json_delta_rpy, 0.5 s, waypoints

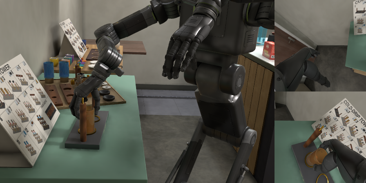R 511 -199 94, -1 1 -100, 97 -23 -1, 53, tips 15 12 125, 24 80 125, 6 79 125, -10 43 56, -22 42 51. L 512 200 344, 0 0 -100, -100 0 0, 96, tips 15 12 123, 21 -106 124, 4 -106 125, -13 -107 122, -28 -104 102. Base. Camera 1139 632 528, -70 -65 -31, -69 72 4

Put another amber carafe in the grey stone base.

{"right": {"position": {"x": -0.3, "y": -3.0, "z": 22.3}, "rotation": {"roll": -0.3, "pitch": -0.4, "yaw": 0.5}, "grip": 0.77, "thumb": {"thumb_x": 0.0, "thumb_y": -10.2, "thumb_z": 0.1}, "index": {"index_x": 0.0, "index_y": 11.9, "index_z": 0.0}, "middle": {"middle_x": 0.0, "middle_y": 11.9, "middle_z": 0.0}, "ring": {"ring_x": 0.1, "ring_y": -2.1, "ring_z": 5.7}, "little": {"little_x": 0.9, "little_y": -2.2, "little_z": 5.2}}, "left": {"position": {"x": 0.2, "y": -1.0, "z": 0.1}, "rotation": {"roll": 0.1, "pitch": 0.1, "yaw": 0.0}}, "base": {"forward": 0.0, "left": -0.1, "turn_left": 0.0}}
